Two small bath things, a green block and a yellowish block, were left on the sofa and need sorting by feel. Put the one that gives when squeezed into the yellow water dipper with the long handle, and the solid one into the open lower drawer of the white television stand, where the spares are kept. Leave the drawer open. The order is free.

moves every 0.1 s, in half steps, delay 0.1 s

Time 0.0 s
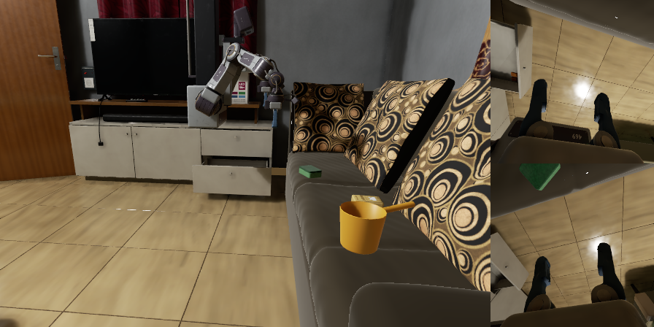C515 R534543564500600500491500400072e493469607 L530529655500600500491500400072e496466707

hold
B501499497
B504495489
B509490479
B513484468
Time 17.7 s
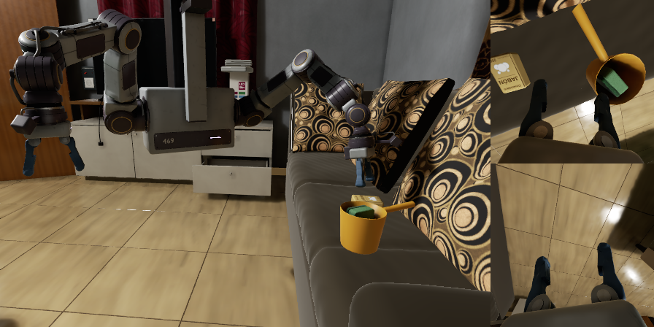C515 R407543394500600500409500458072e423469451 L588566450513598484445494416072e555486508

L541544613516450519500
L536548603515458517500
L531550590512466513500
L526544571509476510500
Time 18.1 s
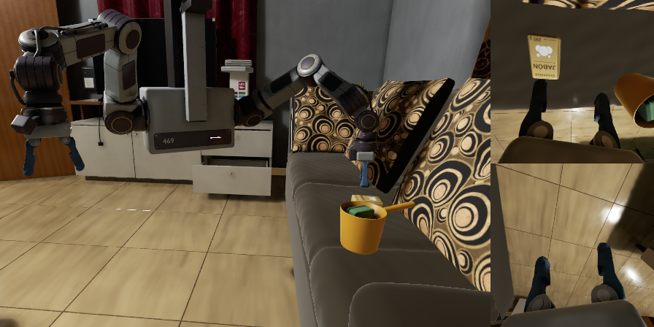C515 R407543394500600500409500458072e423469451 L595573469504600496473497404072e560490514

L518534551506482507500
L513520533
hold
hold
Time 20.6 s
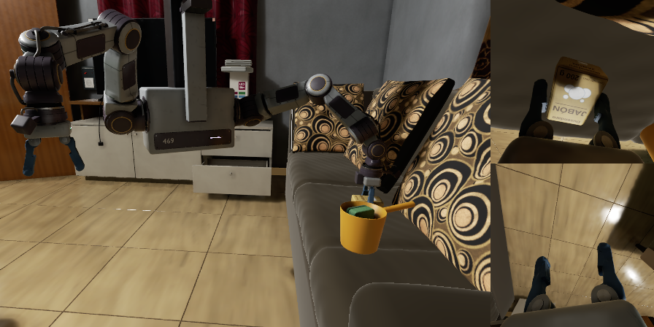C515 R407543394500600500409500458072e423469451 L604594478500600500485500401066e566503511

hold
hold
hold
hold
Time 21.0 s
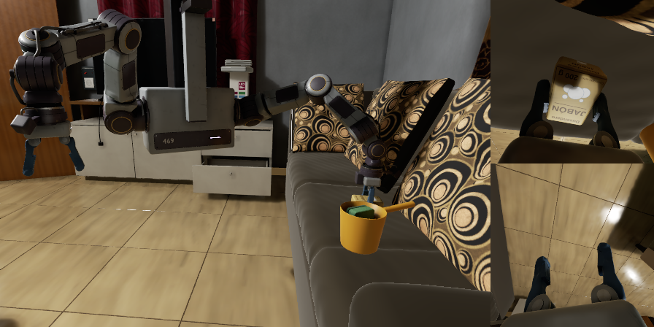C515 R407543394500600500409500458072e423469451 L604594478500600500485500401064e566503511

hold
hold
hold
L500474500
L499446502500502500500
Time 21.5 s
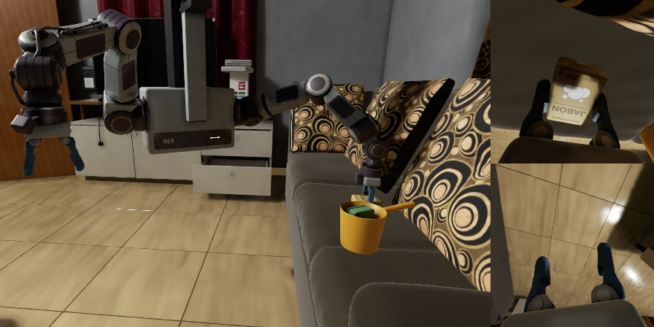C515 R407543394500600500409500458072e423469451 L604594478500600500485500401064e566503511

L493414508500510500500
L479398520500518500500
L456406539500534500500
L433424559500548500500e473430584
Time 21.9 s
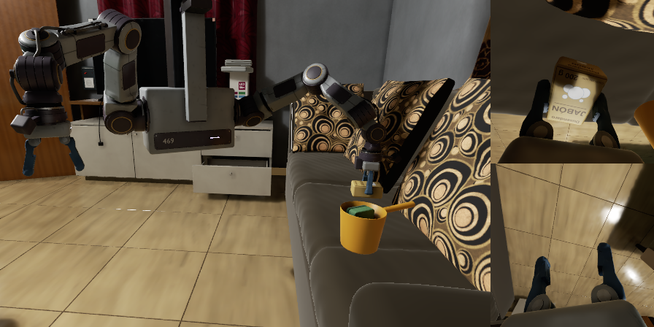C515 R407543394500600500409500457072e423469451 L600578481501600500475500403064e562491518

L419446573502560501500
L410456578502564501500
L416464574502564501500e425416543
L421466567501560503500e386394484
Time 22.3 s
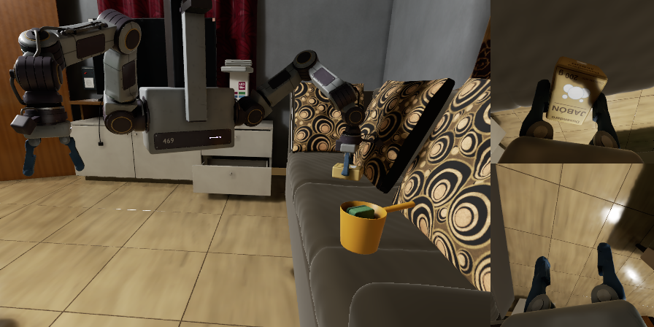C515 R407543394500600500409500457072e423469451 L588570492501600499445500416064e558483531

L422466570503556503500e359392439
L414462573501558503500e352414430
L418462570501556503500e368442438
L430468560499548502500e395466451
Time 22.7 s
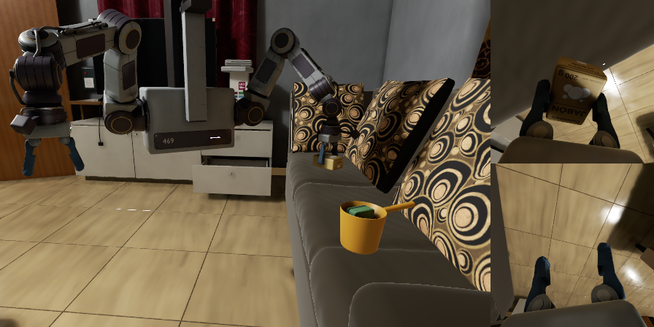C515 R407543394500600500409500458072e423469451 L572563506501600500417501445064e530463523

L453478542499534502500e431484468
L477488521
hold
hold
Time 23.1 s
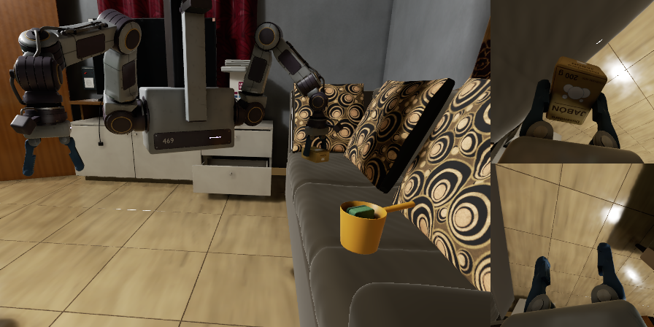C515 R407543394500600500409500458072e423469451 L566561511501600500410500457064e522461519

hold
hold
B498502503
B492507511
B483514522
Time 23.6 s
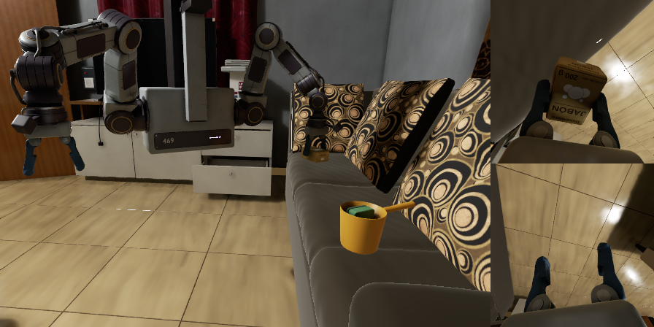C515 R409542394500600500410500456072e424469452 L566561513500600500410500456064e522461521

B474521534
B467527545
B460532554
B454536561
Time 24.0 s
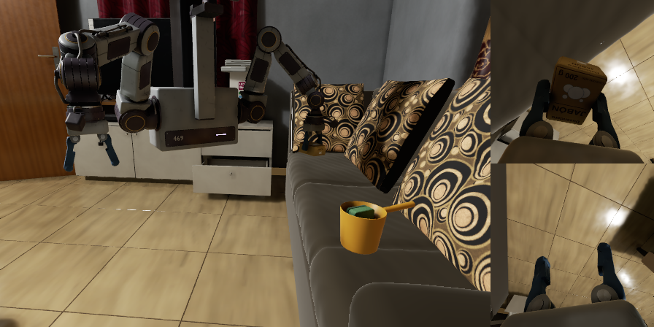C515 R425543405500600500415500447072e432469461 L569561539500600500415500447064e524461538

B449539567
B447541570
B446541571
B447541570
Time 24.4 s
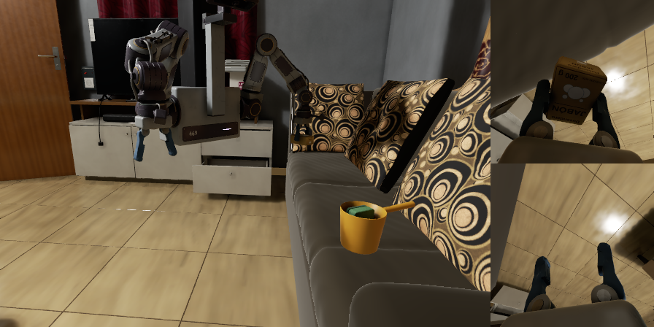C515 R452543429500600500427500432072e448469484 L567560589500600500427500432064e523461577

B449539568
B453536563
B459532555
B466527546
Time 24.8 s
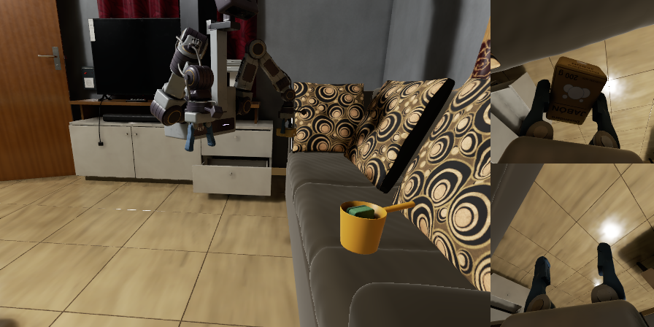C515 R473543457500600500442500419072e459469511 L555560637500600500442500419064e514461617

B474521536
B482515525
B491508512
B497505507
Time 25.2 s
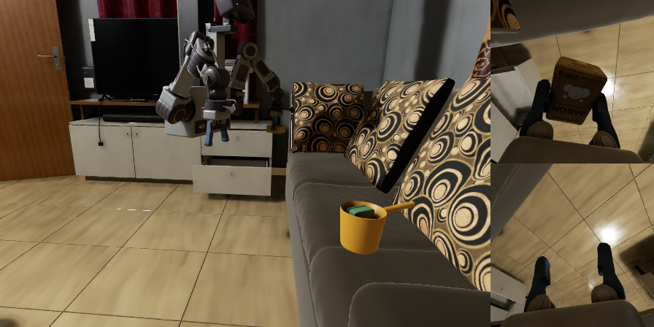C515 R482543473500600500450500413072e463469528 L545560660500600500450500413064e504461640

B498510512
B495521524
B491533537
B487544548
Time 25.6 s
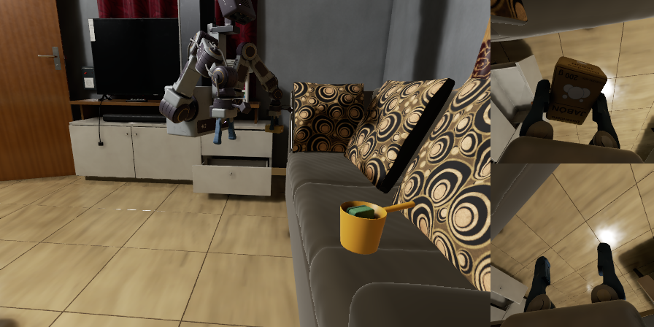C515 R492542480500600500456500410072e469469536 L543561671500600500456500410064e504461651

B484552557
B483558564
B481561570
B480564573
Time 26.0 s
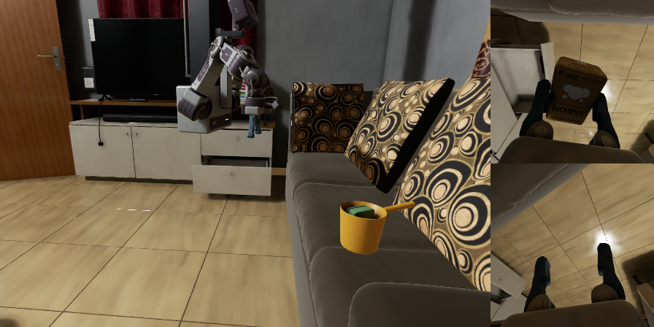C515 R517543515500600500473500404072e485469565 L532561712501600500473500404064e497461684

B480565574
B480563572
B481560568
B483555563
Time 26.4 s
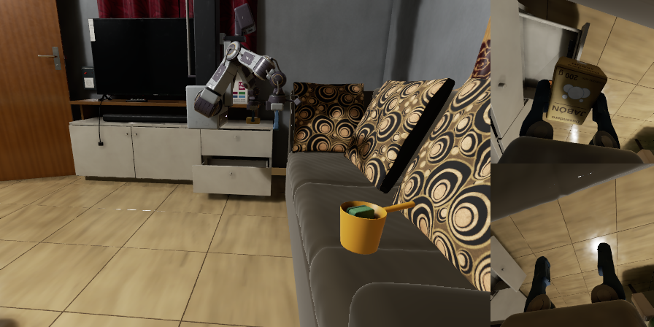C515 R538543560500600500494500400072e495469601 L511560756501600500494500400064e483461720

B486548555
B488539545
B491530534
B495519522
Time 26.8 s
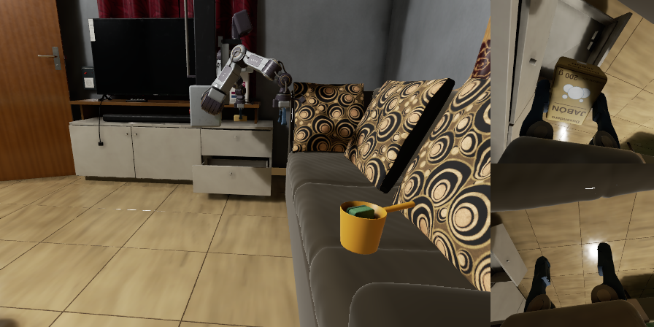C515 R545543589500600500507500400072e498469622 L493560779500600500507500400064e471461738

B498508510
hold
hold
hold
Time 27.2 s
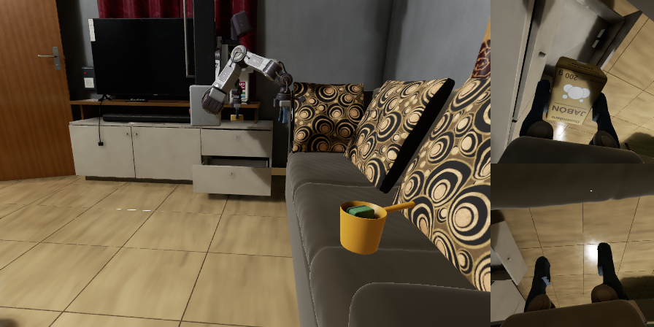C515 R546543594500600500510500400072e498469629 L489561783500600500510500400064e467461744

hold
hold
hold
hold
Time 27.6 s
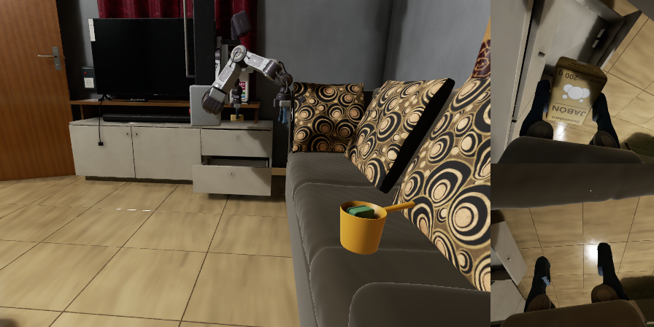C515 R546543594500600500510500400072e498469628 L489560783500600500510500400064e467461744

hold
hold
hold
L496526499500504500500e529510507
